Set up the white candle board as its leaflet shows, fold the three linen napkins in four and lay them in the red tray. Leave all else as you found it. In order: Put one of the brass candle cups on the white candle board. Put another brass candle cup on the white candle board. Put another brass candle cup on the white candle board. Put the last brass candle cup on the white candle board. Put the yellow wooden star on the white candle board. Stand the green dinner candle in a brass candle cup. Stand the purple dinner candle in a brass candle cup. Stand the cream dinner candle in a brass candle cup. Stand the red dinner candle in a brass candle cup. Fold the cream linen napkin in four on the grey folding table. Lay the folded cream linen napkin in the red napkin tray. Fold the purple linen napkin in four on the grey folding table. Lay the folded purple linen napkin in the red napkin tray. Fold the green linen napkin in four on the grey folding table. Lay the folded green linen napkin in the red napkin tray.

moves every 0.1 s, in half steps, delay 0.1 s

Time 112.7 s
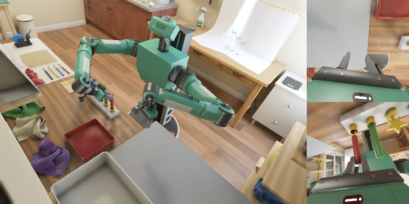C542 R464693463565564542446500584020e416651533 L516691416500600500444500583048e607655412

hold
hold
R500498504
hold
R500498504
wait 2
R500500504
R502506504e502502496
R502510504e502502496
R502508504
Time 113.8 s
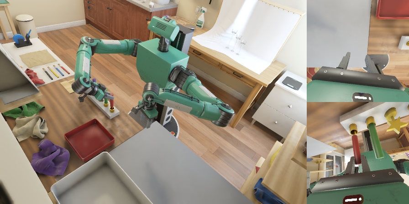C542 R464694464565564542446500584020e416651533 L516691416500600500444500583048e607655412

R502508504
R500510504
R500510502
R500510502
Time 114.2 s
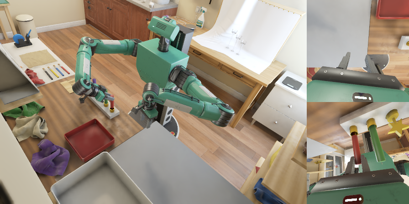C542 R465697464565564542446500584020e415652533 L516691416500600500444500583048e607655412

R500508502
R500508504
R502510504
R500510504
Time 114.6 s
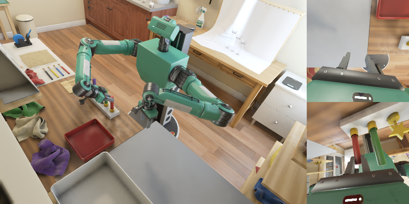C542 R464699464565564542446500584020e415653533 L516691416500600500444500583048e607655412

R500510502
R502496502
hold
hold
